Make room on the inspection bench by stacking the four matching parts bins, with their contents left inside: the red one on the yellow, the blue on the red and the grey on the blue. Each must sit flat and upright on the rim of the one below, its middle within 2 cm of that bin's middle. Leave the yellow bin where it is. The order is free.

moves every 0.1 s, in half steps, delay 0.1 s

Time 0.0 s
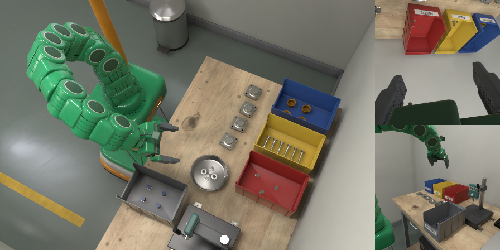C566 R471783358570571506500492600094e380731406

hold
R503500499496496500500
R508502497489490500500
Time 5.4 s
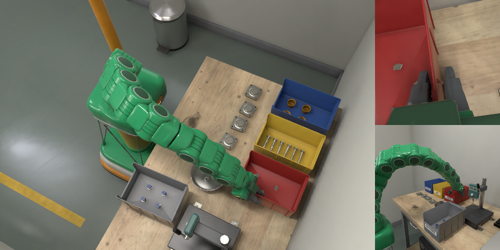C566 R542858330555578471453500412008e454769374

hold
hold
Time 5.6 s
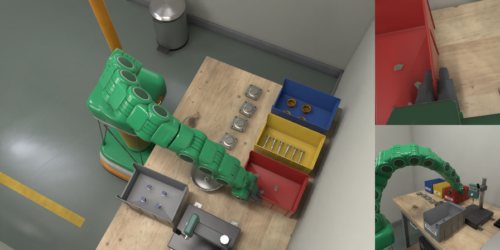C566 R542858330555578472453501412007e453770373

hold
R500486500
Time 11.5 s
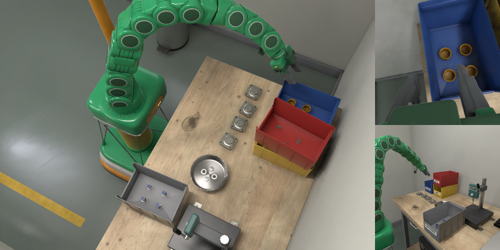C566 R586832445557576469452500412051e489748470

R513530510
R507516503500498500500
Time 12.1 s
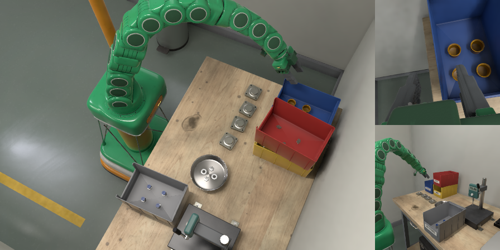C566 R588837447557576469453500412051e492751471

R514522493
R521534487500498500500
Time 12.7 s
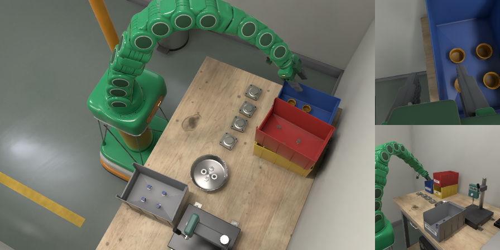C566 R596849443557576470453500411051e502760468

R526544485
R521536487
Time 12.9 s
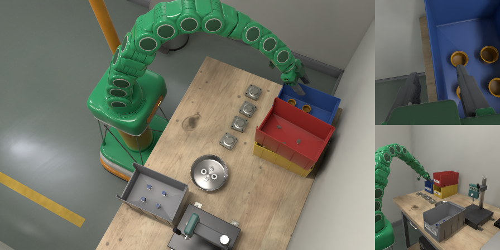C566 R599854441557576470453500411051e506764467

R513526490
R506514496
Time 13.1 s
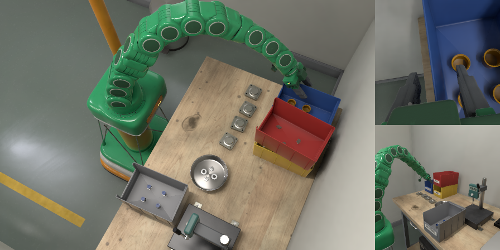C566 R601857440557576470453500412051e508766467

Re502500490
hold
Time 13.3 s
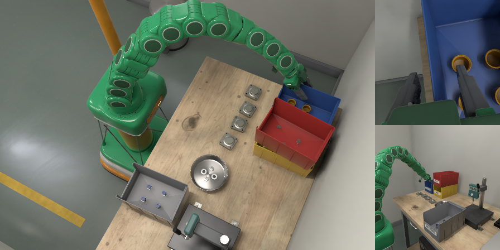C566 R601857440557576470454500411051e508766466

R499500502500500500460
R500498500500500500460
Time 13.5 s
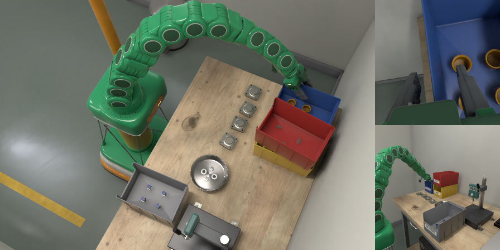C566 R601857440557576470454500411044e508766466

R500498500500500500460
R500500500500500500470
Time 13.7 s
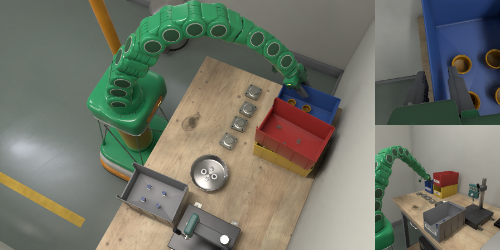C566 R601857440557576470454500411015e508766465

hold
hold
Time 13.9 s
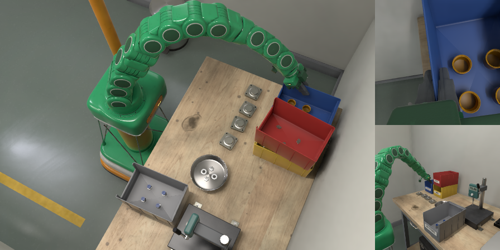C566 R601857440557576469453499412007e508766466

hold
hold
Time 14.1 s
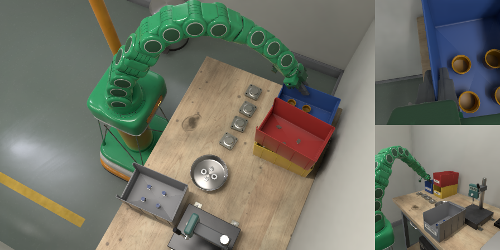C566 R601857440557576469453499412007e509766466

R499486502
R500470504
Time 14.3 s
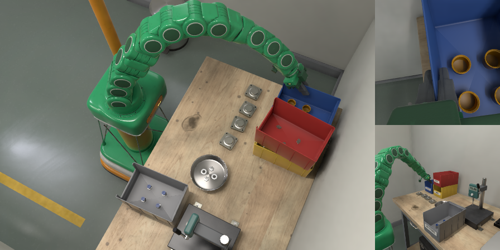C566 R601856440557576470453500411007e508766466

R501452507
R502440512
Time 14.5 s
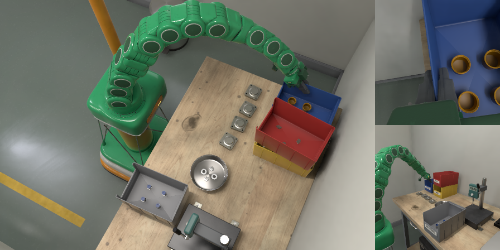C566 R601850441557577470453501412007e507763464

R499422517498500499500
R503408523498500499500
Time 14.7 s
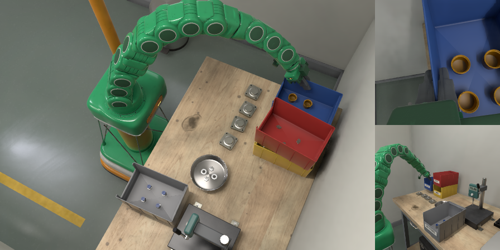C566 R601841443556577470453501412007e504758465

R503400523498502499500
R503398523
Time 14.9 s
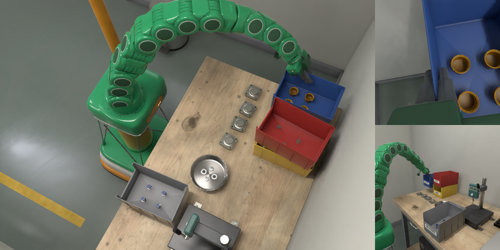C566 R601831446556577470452501412007e502753465

R503396519496500498500
R502394512
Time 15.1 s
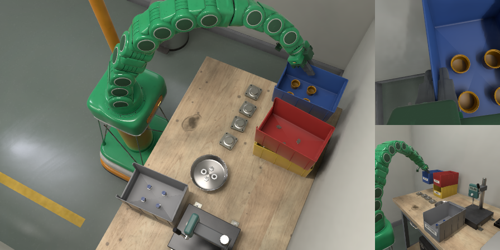C566 R601823447555577469452500413007e500749466

R502394505497500497500
R501394498497500497500
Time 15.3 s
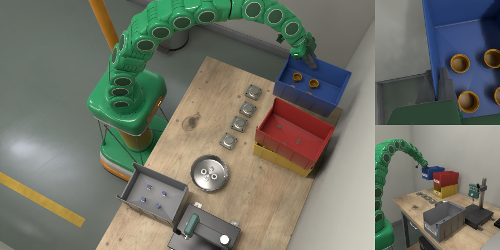C566 R601809448556577469451500413007e498745466

R497398488496500498500
R493400475
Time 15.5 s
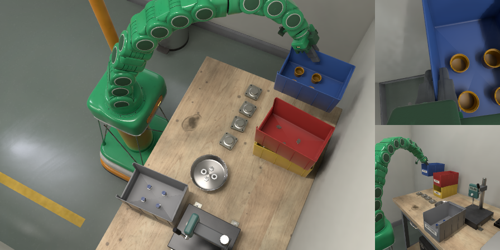C566 R600798446555577469451500413007e496741466

R481414457496500498500
R474426439496498498500
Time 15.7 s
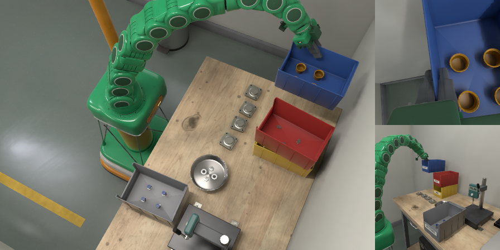C566 R598791442556577468451500413007e493737463

R465454424496498500500
R460480415496498500500
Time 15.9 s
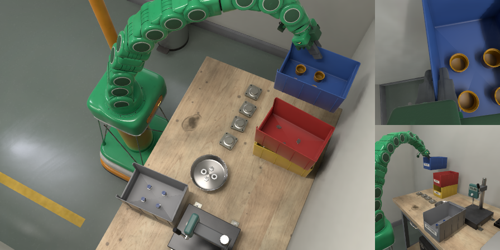C566 R595786434556576468452499412007e489734458

R456496409
R456500409497500503500
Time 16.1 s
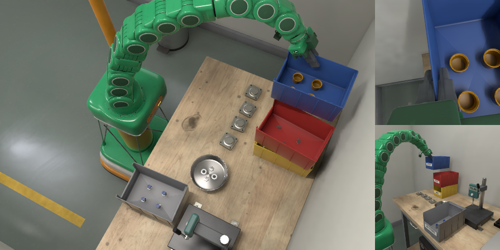C566 R590785424557576469453499412007e484732451

R461506414497498503500
R464506417
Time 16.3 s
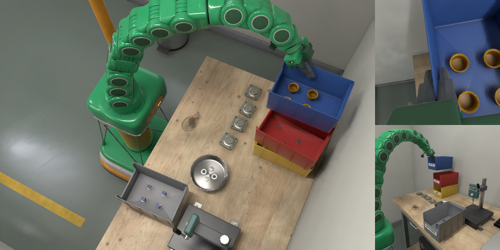C566 R585787412557576469454498411007e481731444

R470506428497500501500
R475506441497500501500e480504456
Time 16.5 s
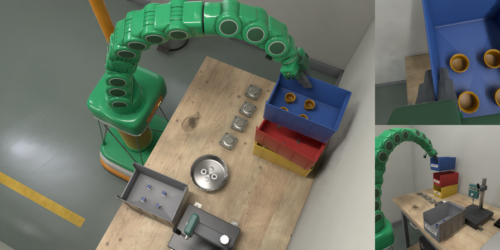C566 R583788406556576469454498411007e478731438

R482510460e486506468
R490512478
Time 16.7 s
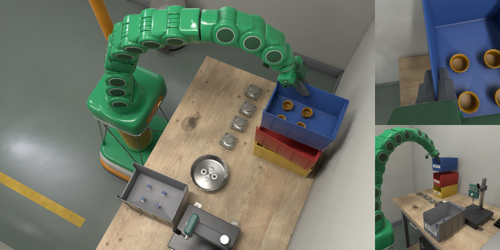C566 R580789402557576469454498411007e476732434

R496508489
hold
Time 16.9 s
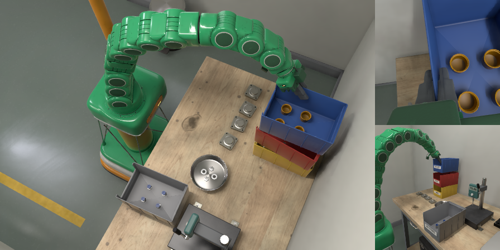C566 R580790400556576469454498411007e476732433

hold
hold
R496508498496498500500
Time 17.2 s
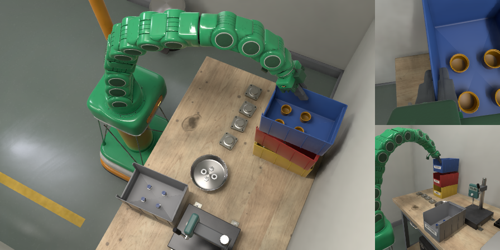C566 R580790400556576469454497411007e476732433

R494520498
R494522498
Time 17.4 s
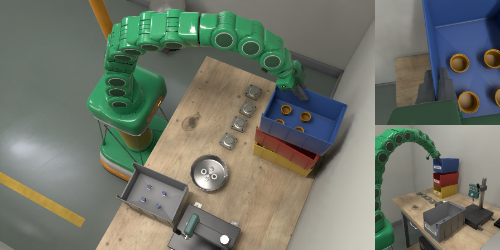C566 R580792400557576468455496411007e475733433

R498518499500500500526
R500512500
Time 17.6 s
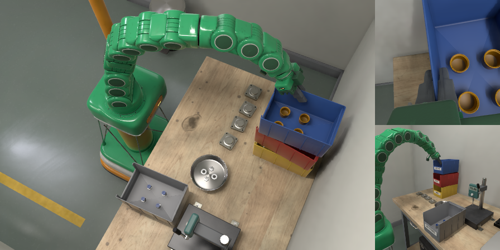C566 R579794400557576468455497411007e475733432

hold
hold
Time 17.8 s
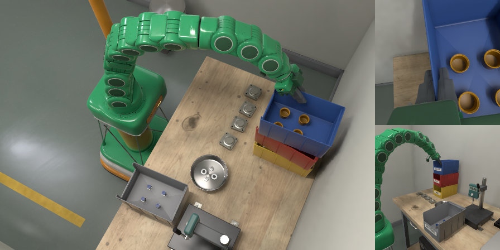C566 R579795400557576469455497411007e475733432

hold
hold
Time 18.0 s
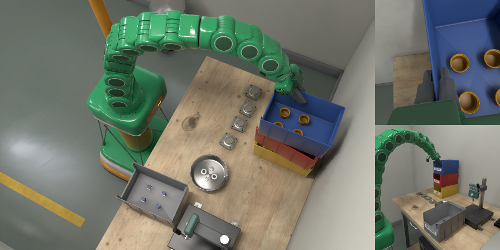C566 R579795400557576468455497411024e475733432

hold
hold
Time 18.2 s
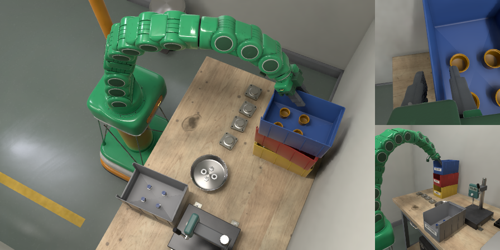C566 R579795400557576468455496411033e475733432

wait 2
R491488505500500500507
R480474511500500500518
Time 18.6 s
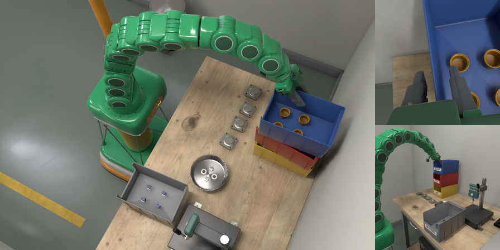C566 R579795400557576468455496411033e474733433

R469458517
R458446521
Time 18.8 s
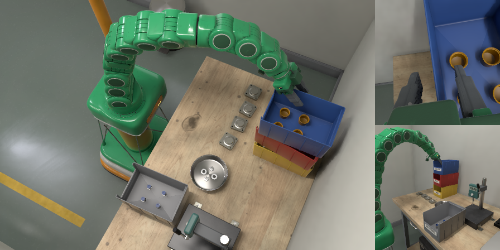C566 R577792402557576468455496411051e471730434

R445434522
R432434517
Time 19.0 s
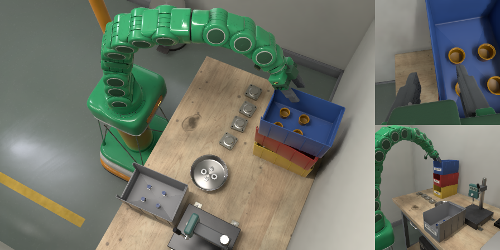C566 R570783405557575468455496411051e464726436

R418454498501500503500
R405476477
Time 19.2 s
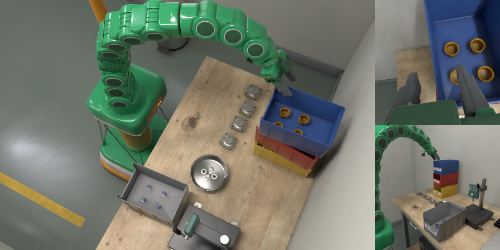C566 R564779406557575468455496411051e456723436

R399492461
R399506457503500503500
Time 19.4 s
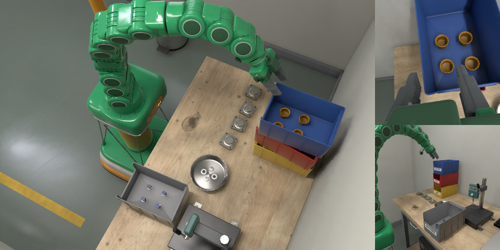C566 R553777402557576468455496411051e445721433

R402514454
R405520453
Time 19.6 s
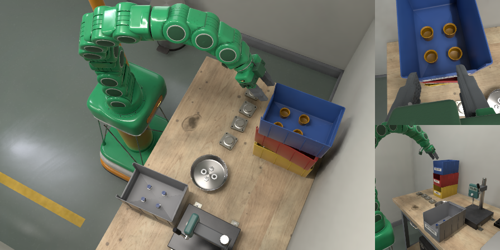C566 R539779396557576469455497411051e435721429

R406526451e412514456
R406532451503500503500e413518454
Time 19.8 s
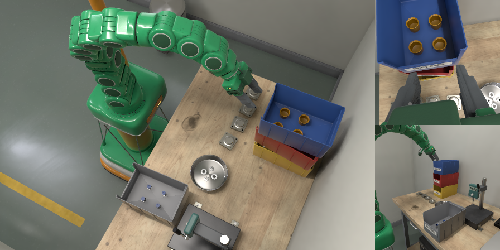C566 R532781392557576469455497411051e425723425

R408536452e417522460
R410538451
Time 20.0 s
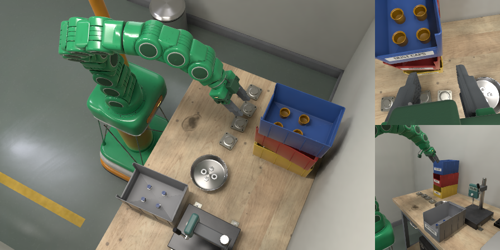C566 R519786385557577470455497411051e416725421

R412540451
R411538449502500501500
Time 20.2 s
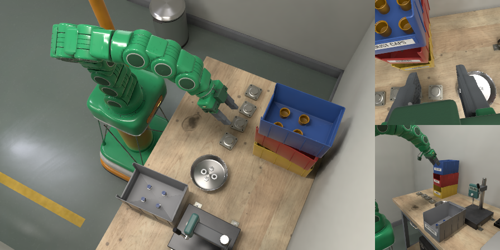C566 R512789382556577470456497410051e407728418

R413542450
R412544451503500503500
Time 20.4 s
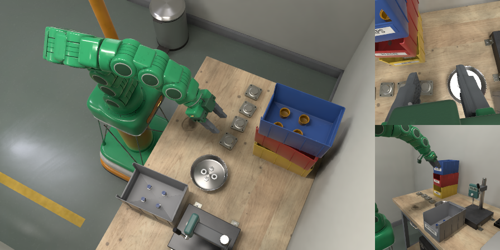C566 R500795375557577470456498410051e398732414

R413540450
R414540452
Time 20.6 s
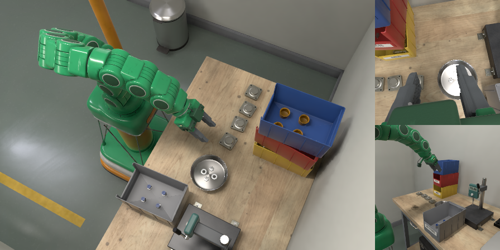C566 R493799371556577471456498410051e390737411

R414542452502498501500
R415542450e424562474
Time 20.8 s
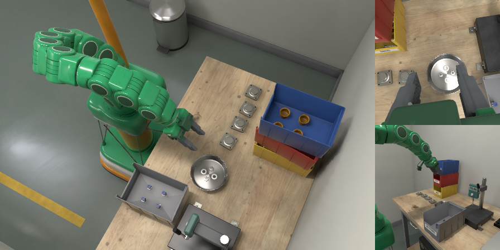C566 R483803365556577471456498410051e381743409

R414542448e429564478
R415542450501500503500e436556486
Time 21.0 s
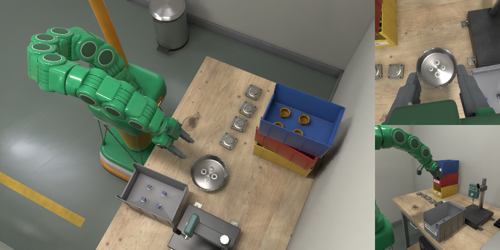C566 R474808360557577472457499410051e373751407

R416540453e449534498
R419538455e460514507
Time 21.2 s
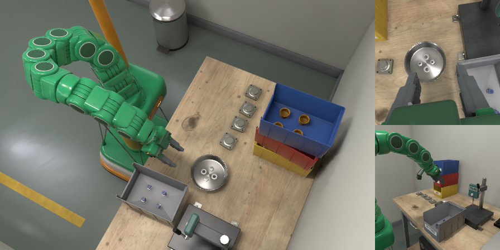C566 R462814353557577472457499410051e366756407

R418540454501500503500e467504506
R415542450e469502502
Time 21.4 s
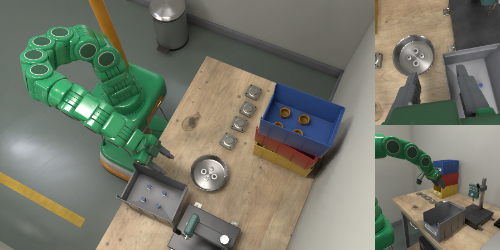C566 R456817349557578472457499410051e362757407

R413542450502500501500e470502498
R415540450502500501500e472502494
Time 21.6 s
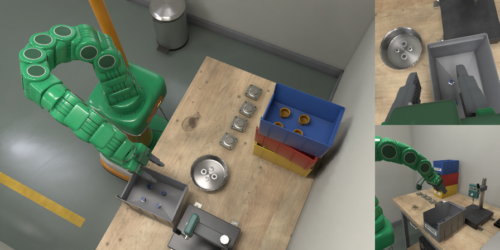C566 R446822344556578473458500409051e359758407

R415540450e474502489
R416540451e478502486
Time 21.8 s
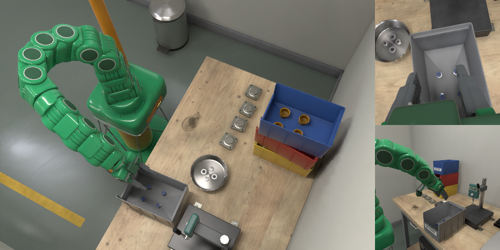C566 R437827339557578474458500409051e355759406

R427536458e483498484
R441534464e486502481
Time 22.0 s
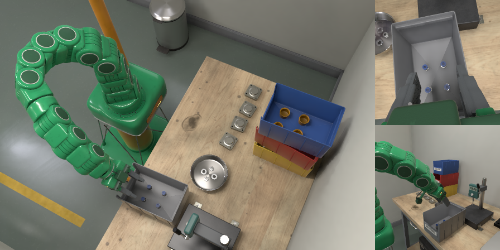C566 R428831333557578474458500409051e353759404

R462526473e493502482
R478522480e501498483
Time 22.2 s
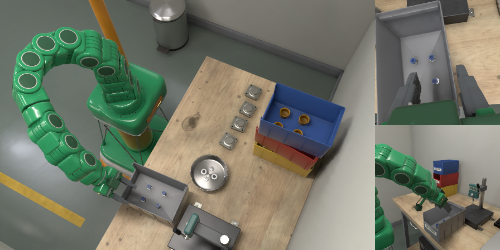C566 R422834330557578474458500409051e351760402

R489514489e506494487
Re504496495
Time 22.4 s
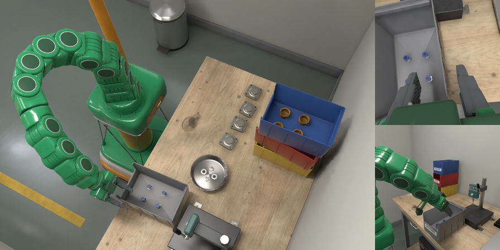C566 R420837328557578474458500409051e352760401

R500500500500500500500
hold
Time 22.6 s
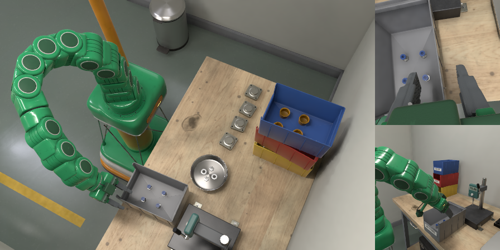C566 R420837328556578474458500409051e352760401

hold
R505508498
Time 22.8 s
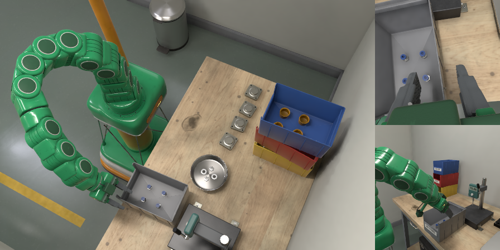C566 R420837328557578474458500409051e352760401

R511520494
R520534489
